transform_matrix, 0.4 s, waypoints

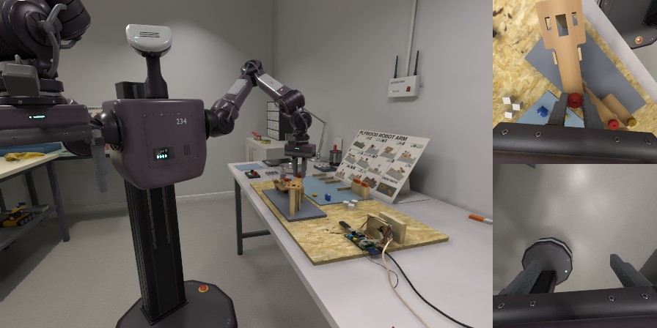R 425 -323 298, 0 0 -100, 0 -100 0, 110. L 314 428 146, 0 0 -100, -98 -19 0, 23. Base. Camera 847 -339 410, -72 66 -23, 68 73 -3
right matrix: 1.000 0.000 -0.002 0.425 0.000 -1.000 0.001 -0.323 -0.002 -0.001 -1.000 0.298; gripper: 0.110
left matrix: 0.188 -0.982 -0.001 0.314 -0.982 -0.188 0.003 0.428 -0.003 0.000 -1.000 0.146; gripper: 0.023
base: 0.000 0.000 0.000

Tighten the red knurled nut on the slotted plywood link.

right matrix: 1.000 0.000 -0.001 0.425 0.000 -1.000 0.001 -0.323 -0.001 -0.001 -1.000 0.298
left gripper: 0.038
